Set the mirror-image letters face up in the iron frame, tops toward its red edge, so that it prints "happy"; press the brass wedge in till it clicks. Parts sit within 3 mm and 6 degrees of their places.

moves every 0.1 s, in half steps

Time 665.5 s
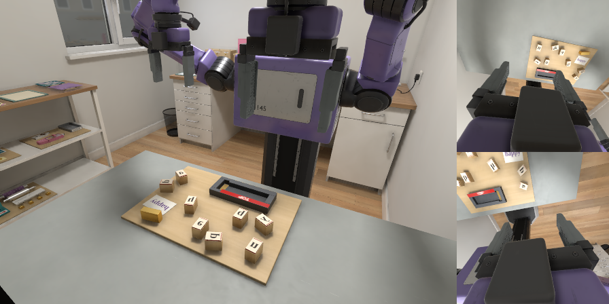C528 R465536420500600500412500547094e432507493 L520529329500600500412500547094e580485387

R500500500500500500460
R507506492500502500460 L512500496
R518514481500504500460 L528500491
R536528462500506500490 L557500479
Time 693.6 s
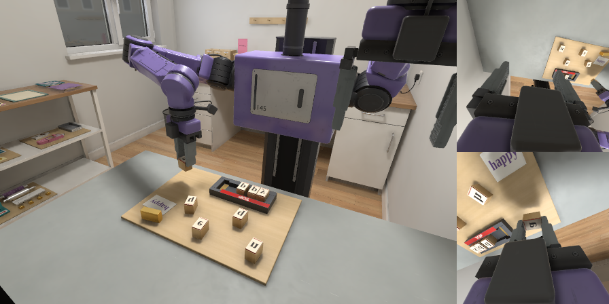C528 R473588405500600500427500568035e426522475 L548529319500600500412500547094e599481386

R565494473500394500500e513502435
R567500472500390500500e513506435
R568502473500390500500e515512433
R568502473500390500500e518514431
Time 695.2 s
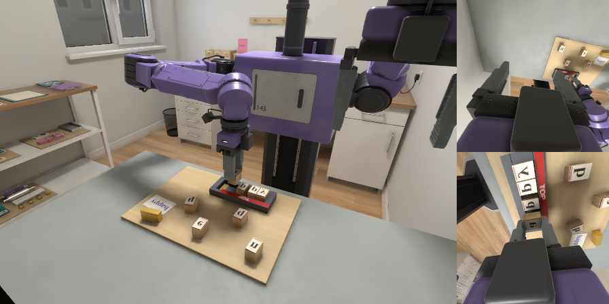C528 R505591392500600501453500412035e437531441 L548529319500600500412500547094e599481386

hold
R498514501
R498528501
R498536501
R498536501
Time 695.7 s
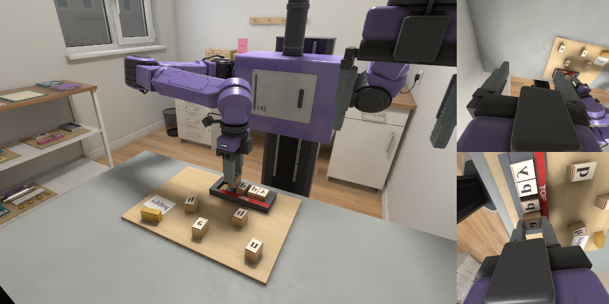C528 R505594392500600501453501412035e437533441 L548529319500600500412500547094e599481386

R500532500e496524501
R504528499e501524494
R508520497 Le500498500
R512512496
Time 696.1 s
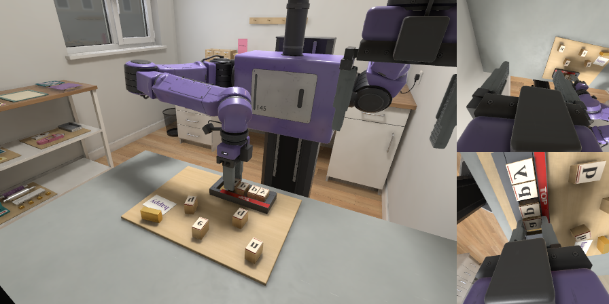C528 R505599392500600500453500412035e437536440 L548529319500600500412500547094e599481386

R514506495499500498500
R515502493
hold
hold
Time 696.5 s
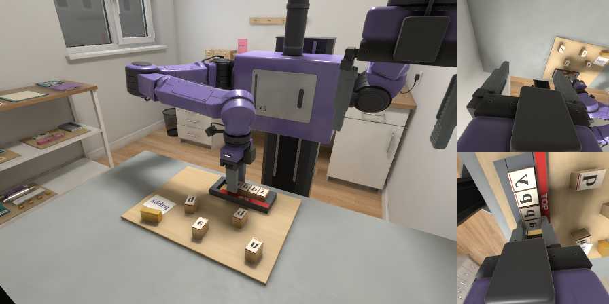C528 R507600391500600500453500412035e439537439 L548529319500600500412500547094e599481386

R503500500
hold
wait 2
R501500502500500500513
hold
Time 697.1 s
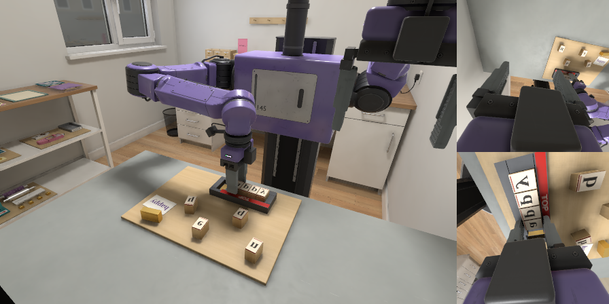C528 R508600391500600500453500412048e439537439 L548529319500600500412500547094e599481386

hold
hold
R499488498
R499468498500502500500
R492456496500522500500
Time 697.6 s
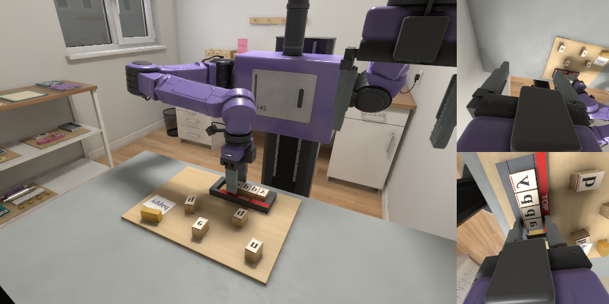C528 R508598391500600500452500412048e439536439 L548529319500600500412500547094e599481386

R480460490500556500500e499456511
R469472483500590500500e497456515
R461486479500608500500e497462515
R459494476502616499500e495464516
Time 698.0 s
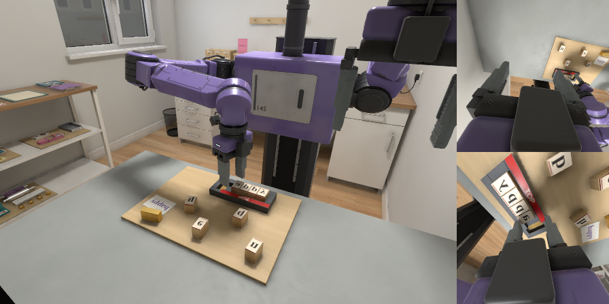C528 R504593389500600500422500438048e438529441 L548529319500600500412500547094e599481386

R457500477502618499500e498466514
R459502476500620500500e498468514
R459500476500620500500e501468512
R459500476500618500500e503468510
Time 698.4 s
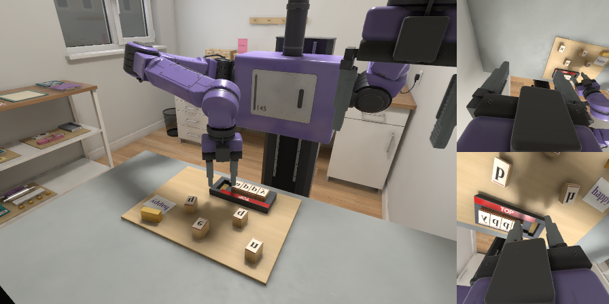C528 R497593385500600500400500500048e438524443 L548529319500600500412500547094e599481386

R457500477500618500500e503470510
R459502479500618500500e504470509
R457502477500618500500e506474505
R459500476500618500500e508472504
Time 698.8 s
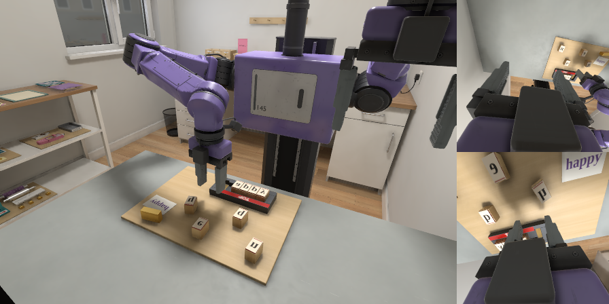C528 R490593381500600500422500562048e439519445 L548529319500600500412500547094e599481386

R459500476500618500500e510472503
R460500478500618500500e512470503
R460502478500618500500e513474500
R464504480498604501500e513476500
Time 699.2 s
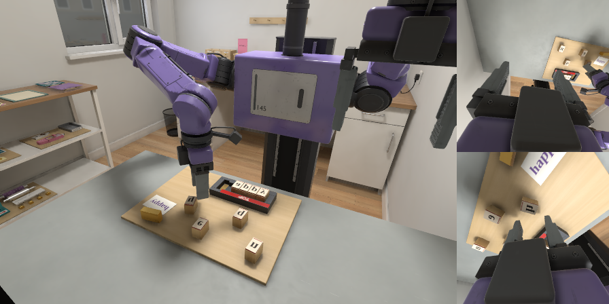C528 R483593377500600500478500597048e440514445 L548529319500600500412500547094e599481386

R472508483498582501500e510484497
R480510490498554501500
R489508496500530500500
hold
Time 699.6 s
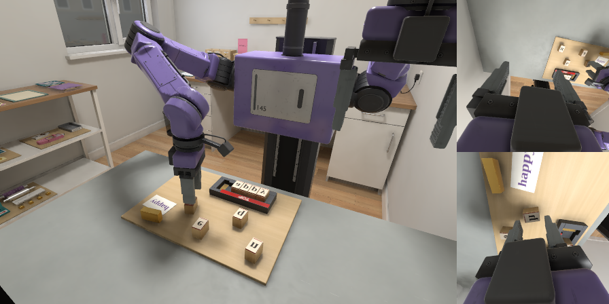C528 R480595375500600500516500599048e442512445 L548529319500600500412500547094e599481386

hold
hold
hold
R500512500
R500524500
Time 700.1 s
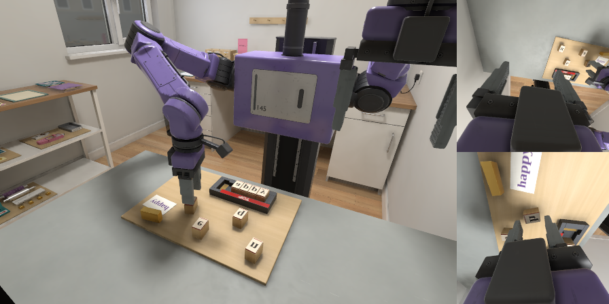C528 R479595375500600500518500598048e442512445 L548529319500600500412500547094e599481386

R500536500
R500536500
R500526500
hold
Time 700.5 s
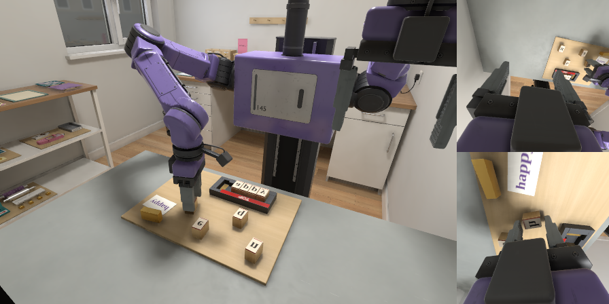C528 R479601375500600500517500598048e442514443 L548529319500600500412500547094e599481386

hold
hold
R501500502
hold
R500500500500500500460
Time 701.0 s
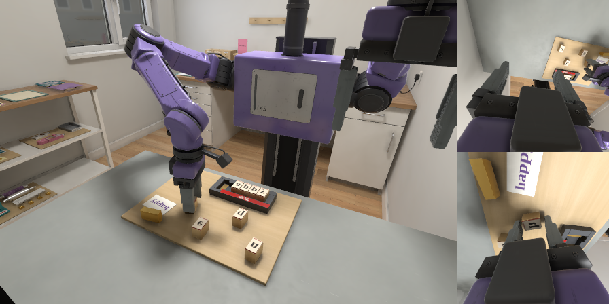C528 R479601375500600500517500598048e442514443 L548529319500600500412500547094e599481386

R500500500500500500460
R500500500500500500460
R500500500500500500490
R500490500500500500490
R500470500500500500490e498492507
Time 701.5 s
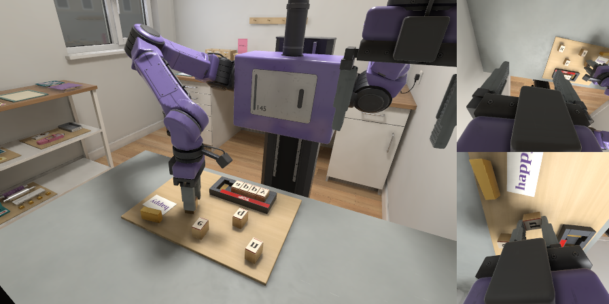C528 R479601375500600500517500598035e442514443 L548529319500600500412500547094e599481386

R504446502500490500500e498484514
R508424507500472500500e496478521
R515428513500448500500e495484519
R522448519500422500500e489500516
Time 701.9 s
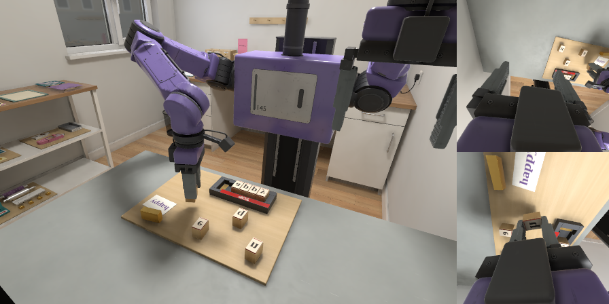C528 R480591376500600500505500600035e441511446 L548529319500600500412500547094e599481386

R528474524501402502500e486516508
R529492525501392502500e485526504
R532498526500388500500e486528501
R532502526502388499500e486530501
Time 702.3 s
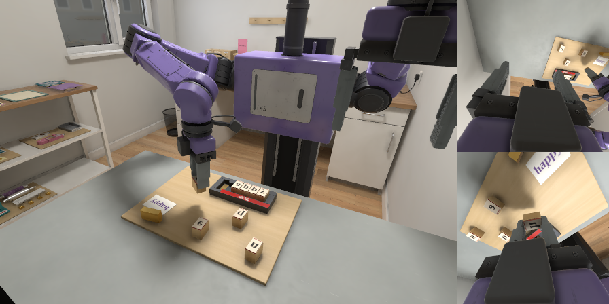C528 R485588380500600500450500586035e439514447 L548529319500600500412500547094e599481386

R532502526502388499500e486530501
R531502527500388500500e489532499
R531502527500388500500e489532499
R531502527500386500500e490532497
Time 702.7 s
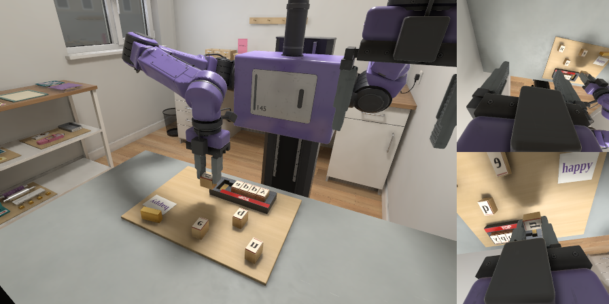C528 R490588384500600500408500539035e437519447 L548529319500600500412500547094e599481386

R532500526500386500500e490530497
R533502527500386500500e496534491
R533502527500388500500e495530494
R531502527500388500500e497532492
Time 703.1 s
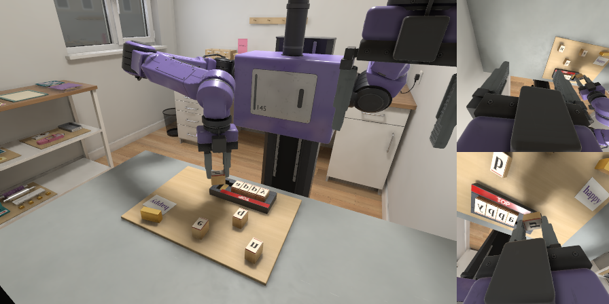C528 R496588388500600500403500476035e435524446 L548529319500600500412500547094e599481386

R531502527500390500500e498532491
R529502525500390500500e498534491
R527506522500404500500e500534490
R522512519500424500500
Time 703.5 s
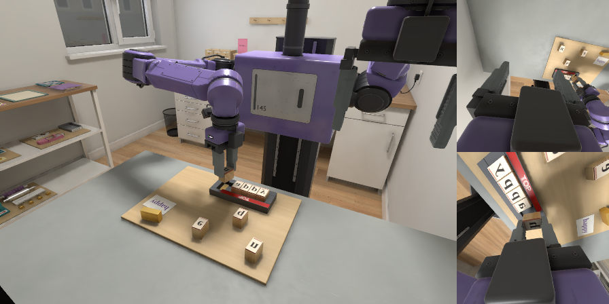C528 R500589393500600500435500424035e435530445 L548529319500600500412500547094e599481386

R514514512500450500500
hold
hold
hold
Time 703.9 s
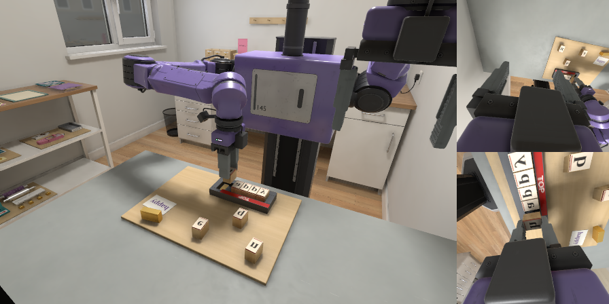C528 R502590394500600500453500412035e435532445 L548529319500600500412500547094e599481386

hold
R500512500
R498524501
R498534501
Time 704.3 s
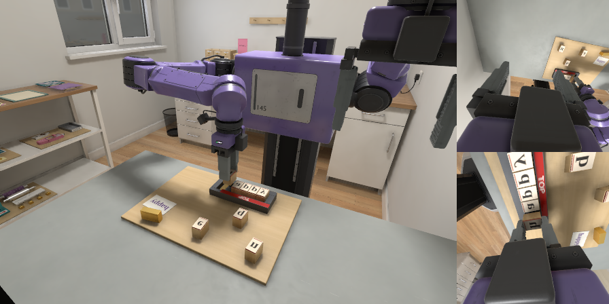C528 R502593394500600500453500412035e435533444 L548529319500600500412500547094e599481386

R498536501500498500500
R501532502e499524498
R500528500e500524497
R504522499500500500500
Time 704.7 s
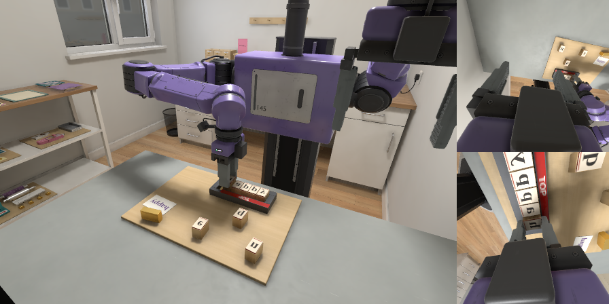C528 R502598394500600500453500412035e435537444 L548529319500600500412500547094e599481386

R507518500
hold
hold
R503502500
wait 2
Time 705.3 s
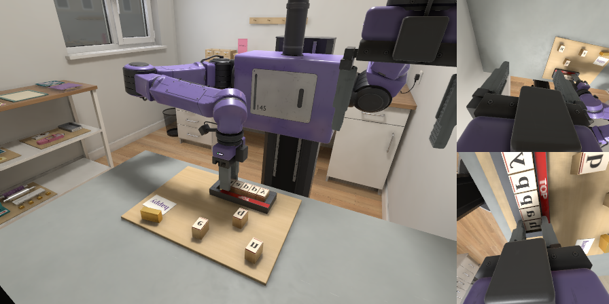C528 R502600394500600500453500412035e435538443 L548529319500600500412500547094e599481386

hold
R501500502500500500525
hold
hold
hold
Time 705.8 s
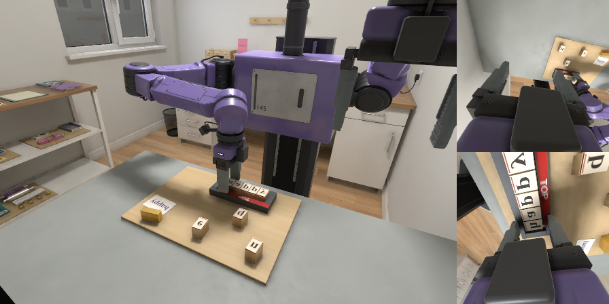C528 R503600394500600500453500412060e435538443 L548529319500600500412500547094e599481386

R500490500
R500474500
R486462491500514500500
R458460474500536500500e492476516
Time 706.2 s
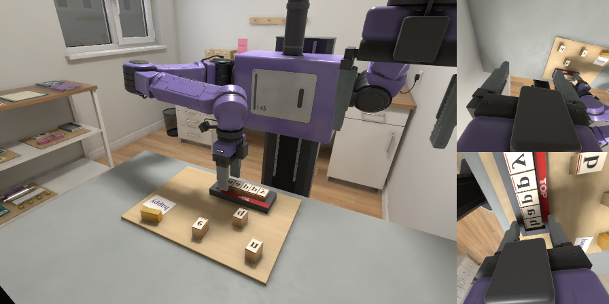C528 R502597394500600500452500412060e435536444 L548529319500600500412500547094e599481386

R426468456500562500500
R403482443502580499500
R391492437500590500500e487486525
R387500435500594500500e489492521
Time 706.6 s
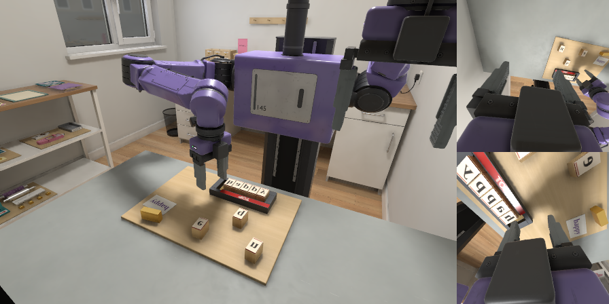C528 R489593385500600500422500438060e433532448 L548529319500600500412500547094e599481386

R386502433498596501500e494494512
R386502433500596500500e500492503
R387502435500596500500e503490498
R390502435500594500500e507492490
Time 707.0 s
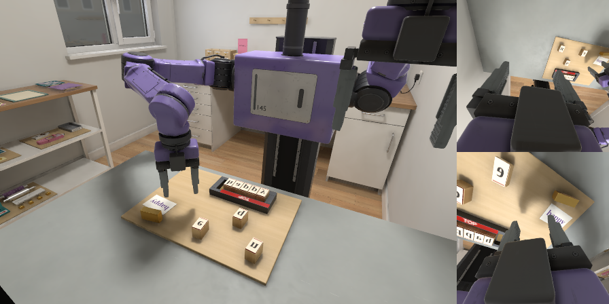C528 R470593375501600501401501487060e432531449 L548529319500600500412500547094e599481386

R405504445498582501500e507496490
R427510457500560503500e507504487
R455512474498538501500e504506492
R477510487
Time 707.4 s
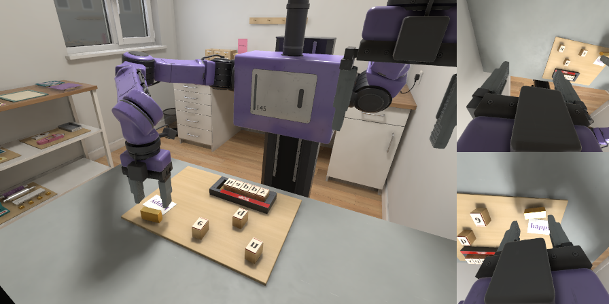C528 R457594367501600501403500526060e434531447 L548529319500600500412500547094e599481386

R491504494498508501500
hold
hold
hold
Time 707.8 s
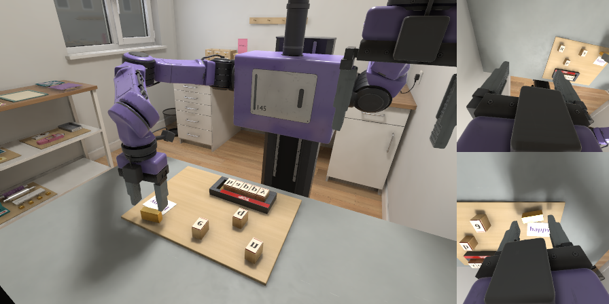C528 R456595366500600500404500530060e434531447 L548529319500600500412500547094e599481386

R502512499
R502526499
R502536499
R500536500
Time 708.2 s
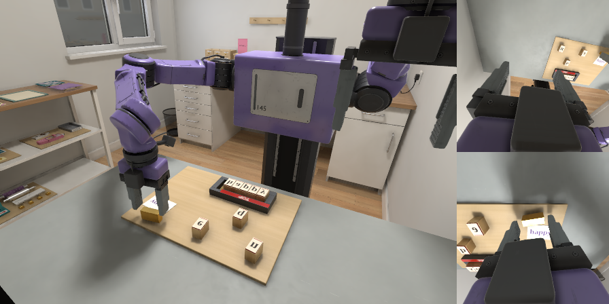C528 R456599366500600500404500529060e434533446 L548529319500600500412500547094e599481386

R500526500500502500500
R500514500
hold
hold
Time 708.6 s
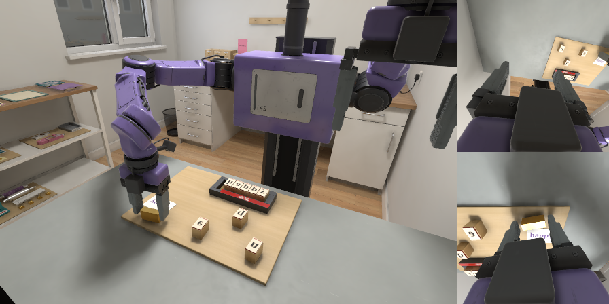C528 R456601366500600500405500530060e434534446 L548529319500600500412500547094e599481386

R500500500500500500460
R500500500500500500460
R500500500500500500460
R500500500500500500490
R500496500500500500490
R500480500500500500490
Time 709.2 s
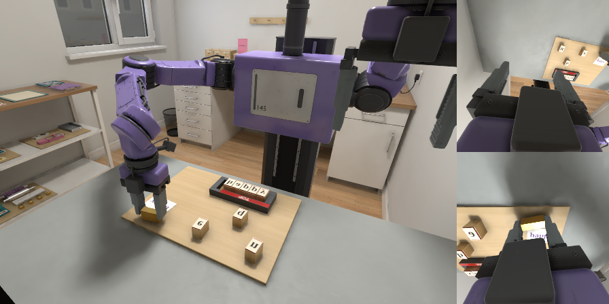C528 R456601366500600500405500530047e434534446 L548529319500600500412500547094e599481386

R501458502500498500500
R513432510500488500500e497474512
R530418523500472500500e495472516
R560434542500444500500e491478522
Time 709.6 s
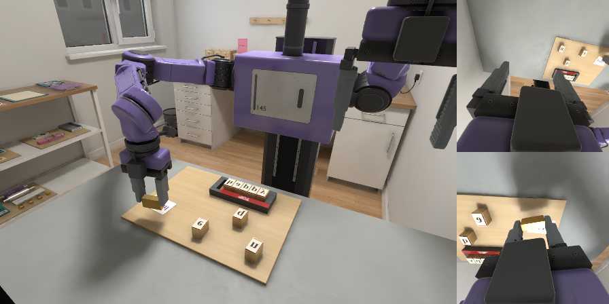C528 R458591368500600500402500522047e434530447 L548529319500600500412500547094e599481386

R586460560500420500500e488490524
R604486574500404500500e487502523
R612498581500396500500e491508514
R613502582502394499500e495512506
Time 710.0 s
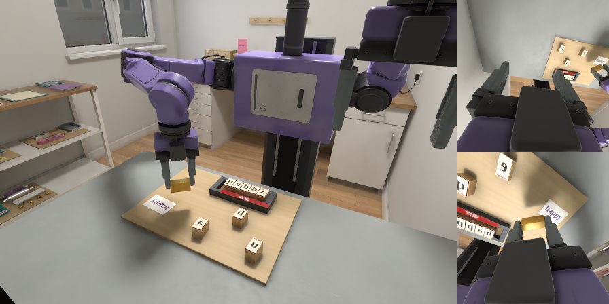C528 R475588379500600499405499470047e432529451 L548529319500600500412500547094e599481386

R615502581503394500500e497512500
R614502579502394499500e503516490
R610504577502400499500e508516481
R589510563502418499500e507518482
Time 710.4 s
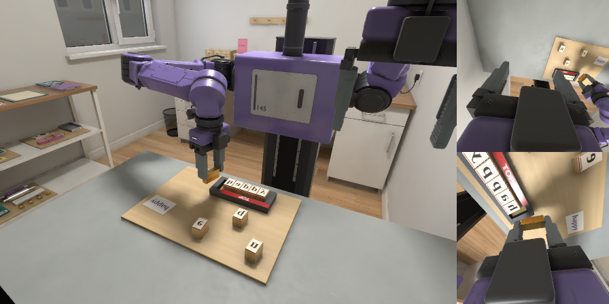C528 R492589392500600500437500423047e432532450 L548529319500600500412500547094e599481386

R562514545500442500500
R532514526500468500500
hold
R505502504
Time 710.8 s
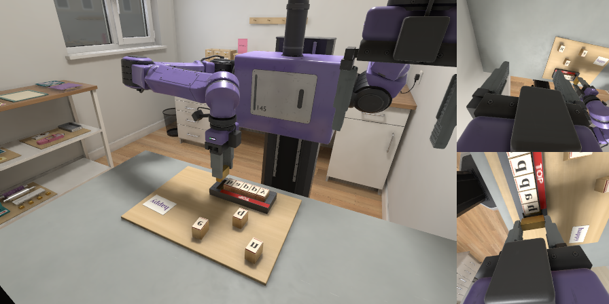C528 R498591396500600500452500412047e432534448 L548529319500600500412500547094e599481386

hold
hold
hold
R500514500
R500526500
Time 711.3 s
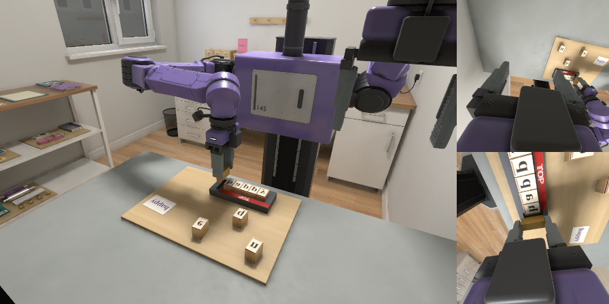C528 R498591396500600500453500412047e433534448 L548529319500600500412500547094e599481386

R500532500
R500530500
R500524500
R501520502
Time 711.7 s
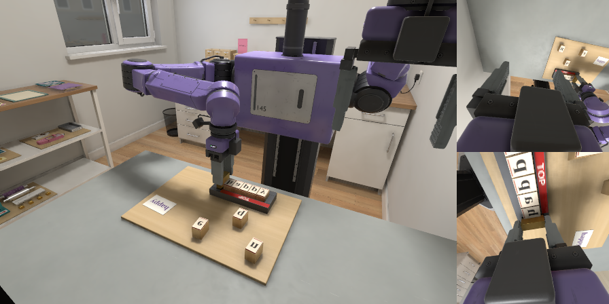C528 R498596396500600500453500412047e432536448 L548529319500600500412500547094e599481386

hold
R501506502
hold
hold
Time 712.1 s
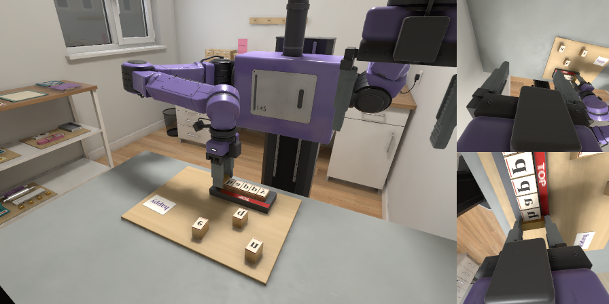C528 R498598396500600500453500412047e432537448 L548529319500600500412500547094e599481386

hold
R501506502
R501512502e500516497
R501516502e499518498 Le500498500
R501518502
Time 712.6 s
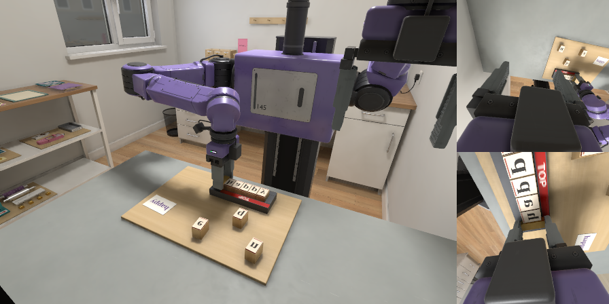C528 R498599396500600500453499412047e432539447 L548529319500600500412500547094e599480386

R501518502
R501522502
hold
R501522502
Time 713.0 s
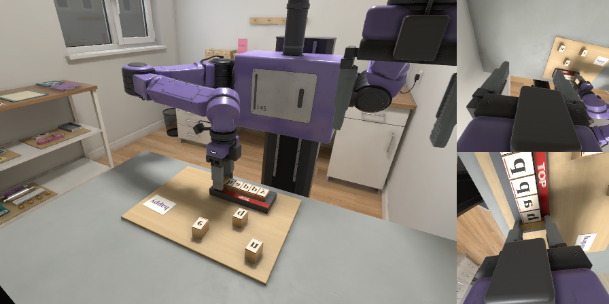C528 R498600396500600499453499412047e432539447 L548529319500600500412500547094e599481386

hold
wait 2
R501514502
R501508502
R501502502
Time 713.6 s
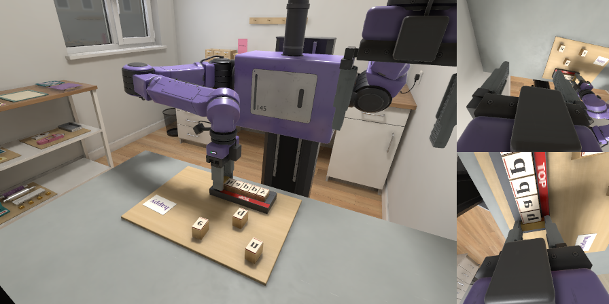C528 R498600396500600499453499412047e432539447 L548529319500600500412500547094e599481386

R501498502
R501496502
hold
R501494502
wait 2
R501498502502500499513
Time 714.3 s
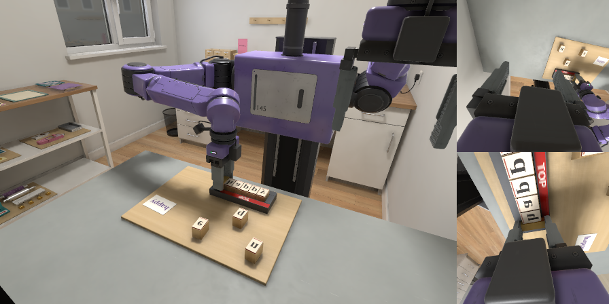C528 R498600396500600499453499412047e432539448 L548529319500600500412500547094e599481386

R501500502
hold
R500500500
R500488500
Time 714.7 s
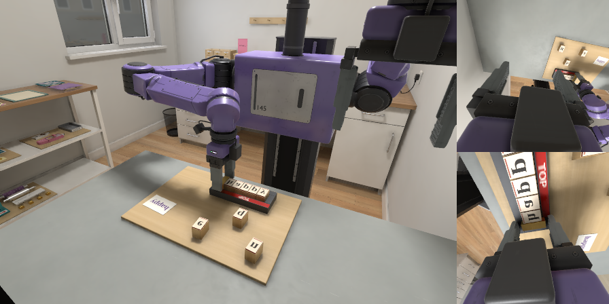C528 R499600396500600500453500412060e432539448 L548529319500600500412500547094e599481386

R500472500
R501444502e503472500
R500422503e502462503
R500406500
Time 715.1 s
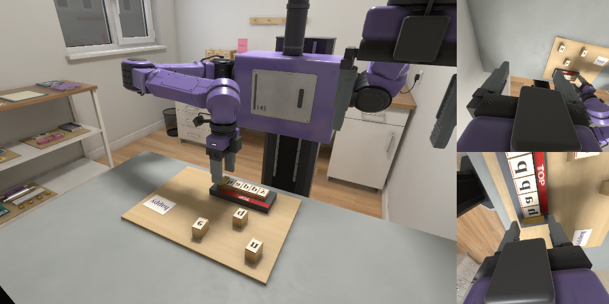C528 R499592396500600500453500412060e433535448 L548529319500600500412500547094e599481386

R500406500
R500422500
R501442502
R500466500
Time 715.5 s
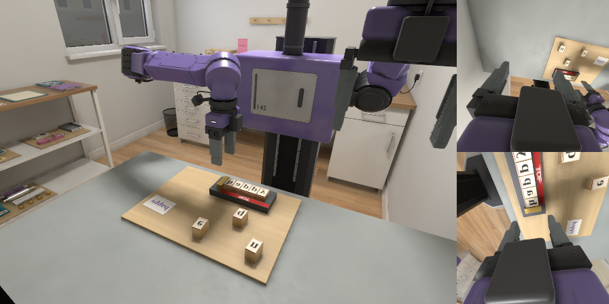C528 R499579396500600500453500412060e433526449 L548529319500600500412500547094e599481386

hold
hold
hold
hold
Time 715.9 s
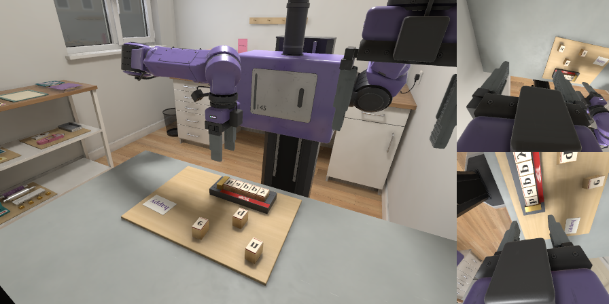C528 R499577396500600500453500412060e434525449 L548529319500600500412500547094e599481386

hold
hold
hold
hold
